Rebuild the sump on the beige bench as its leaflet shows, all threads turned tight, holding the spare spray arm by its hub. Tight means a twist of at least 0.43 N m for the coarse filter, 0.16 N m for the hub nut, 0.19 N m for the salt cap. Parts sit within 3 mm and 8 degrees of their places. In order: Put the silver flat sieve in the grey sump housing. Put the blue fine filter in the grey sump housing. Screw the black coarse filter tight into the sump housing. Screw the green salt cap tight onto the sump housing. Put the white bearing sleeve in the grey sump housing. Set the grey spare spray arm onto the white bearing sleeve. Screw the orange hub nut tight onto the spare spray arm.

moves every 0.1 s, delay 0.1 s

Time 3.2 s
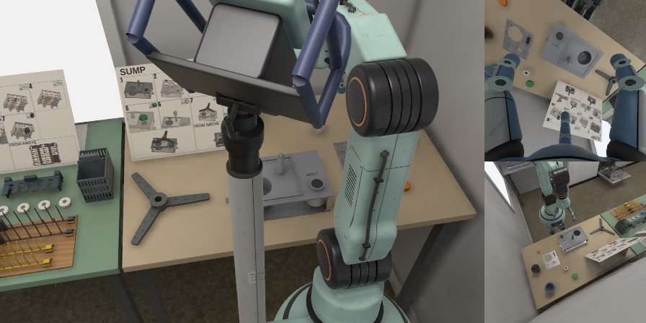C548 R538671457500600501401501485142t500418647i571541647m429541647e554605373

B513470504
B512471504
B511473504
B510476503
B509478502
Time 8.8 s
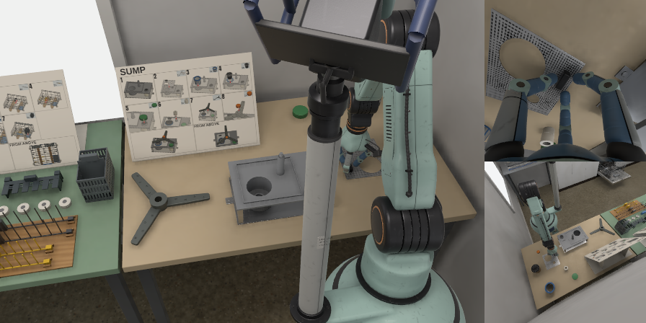C548 R577764482500600500401500486025t500480647i518510647m482510647e576626440

Rt500505500i496497500m504498500
Rt500505500i496498500m504498500
Rt500503500i496497500m504497500
Rt500500499i495497500m500499500
Ri495496499
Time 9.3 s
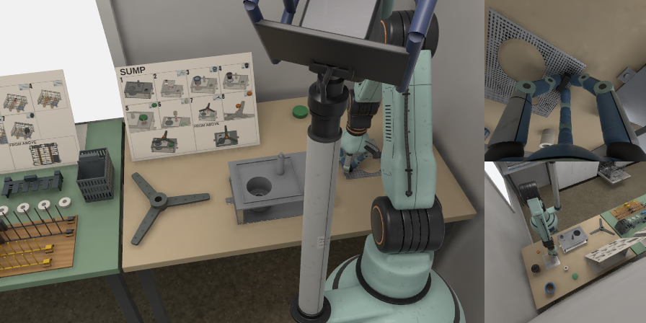C548 R577765482500600500401500486017t500483647i513508647m486509647e576626441

Rt500500499i495496499
Rt500508497i493495496m509495496
Rt500521490i480488486m523487486
Rt500530482i470481473m533481473
Rt500532479i471479471m529480473
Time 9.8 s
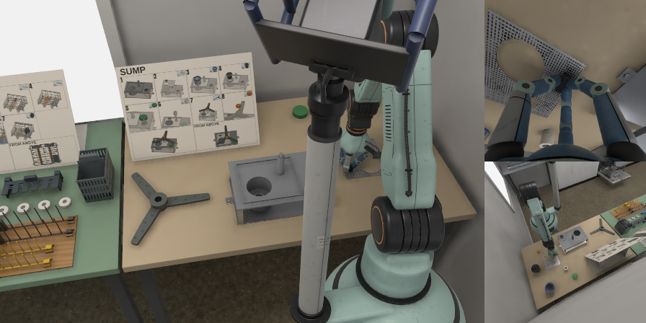C548 R577765482500600500401500486006t500485646i505507644m494507644e576626441

R500499500i473479473m525480476
R500495500m527480473
R500489500t500530480i471480471
R498479499500504500500
R494468499500509500500
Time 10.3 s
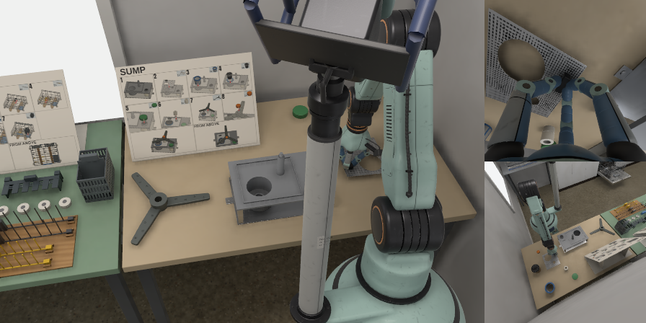C548 R577761482500600500401500487005t500485646i505507644m495507643e576625439

R484458497500515500500
R475454495500521500500
R466455494500526500500
R460461493500528500500
R457466492499530500500
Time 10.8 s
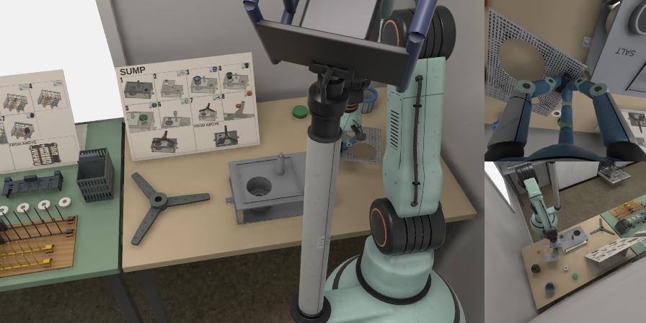C548 R561736480500600501405500530005t500485646i505507644m495507643e573613418

R457471492499530500500
R455475492499530501500
R454479491500529501500
R452481491500529500500
R450482491499530501500
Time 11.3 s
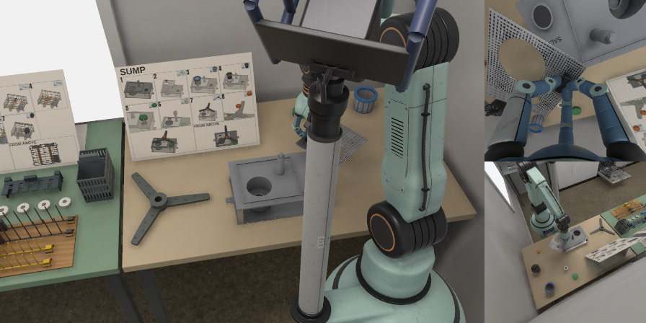C548 R537723475501600500435500576005t500485646i505507644m495507643e569611412

R446485490499529501500
R443488489499529501500
R446493489500524501500
R452498490500518500500
R461505493499512500500
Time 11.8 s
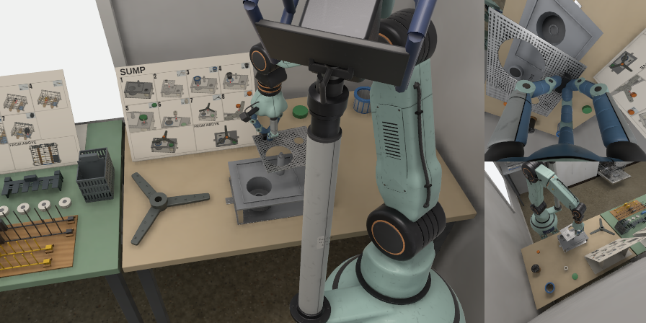C548 R508717469500600500478500598005t500485646i505507644m495507643e560613414

R472511495499507501500
R484512497
R494511498
R499508500
R500504500
